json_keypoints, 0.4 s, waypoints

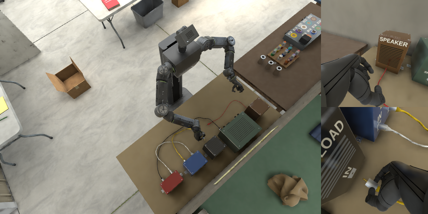R 604 -237 46, 40 59 -70, 5 -77 -63, 5, tips 16 26 90, 15 50 92, 5 38 53, -8 36 47, -18 35 43. L 504 251 112, 50 -50 -71, -70 -71 0, 20, tips 14 -17 90, 14 -62 92, 5 -36 63, -9 -34 55, -18 -33 50. Base. Camera 828 -661 1674, -38 18 -91, 61 78 -10
{"right": {"points": [555.4, -308.6, 130.0, 603.0, -227.7, 54.2, 604.2, -247.1, 38.4], "thumb": [16.2, 26.4, 89.9], "index": [15.3, 50.4, 91.6], "middle": [5.5, 37.9, 52.7], "ring": [-8.4, 36.4, 46.9], "little": [-18.4, 35.3, 43.0]}, "left": {"points": [443.0, 311.1, 196.2, 489.6, 237.3, 111.5, 517.5, 265.4, 111.6], "thumb": [13.6, -17.0, 90.2], "index": [13.6, -62.2, 91.7], "middle": [5.1, -36.3, 62.7], "ring": [-8.5, -33.6, 55.4], "little": [-18.0, -32.9, 50.0]}, "base": [0.0, 0.0, 0.000]}

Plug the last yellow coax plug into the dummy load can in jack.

{"right": {"points": [570.3, -308.6, 117.1, 621.6, -231.1, 40.6, 621.8, -246.5, 27.8], "thumb": [17.6, 44.3, 79.5], "index": [18.6, 33.3, 80.6], "middle": [5.5, 37.7, 53.0], "ring": [-8.5, 36.3, 46.5], "little": [-17.9, 34.5, 42.9]}, "left": {"points": [442.8, 311.3, 196.1, 489.2, 237.4, 111.4, 517.4, 265.7, 111.5], "thumb": [13.5, -16.7, 89.8], "index": [13.6, -63.1, 90.9], "middle": [5.1, -36.7, 62.4], "ring": [-8.6, -33.7, 55.8], "little": [-17.4, -33.4, 49.9]}}
